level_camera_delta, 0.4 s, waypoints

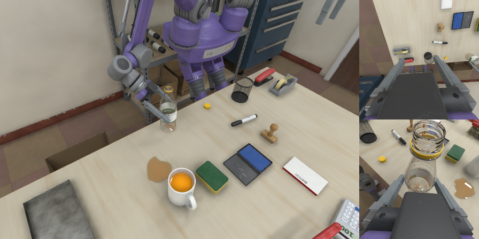R -10 540 560, 74 64 -20, -26 0 -97, 80. L 484 217 687, 0 100 0, -79 0 -61, 80. Camera 632, 3 72 69, 100 -5 0

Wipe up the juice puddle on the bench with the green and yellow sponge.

R435440510500501502500 L500500500
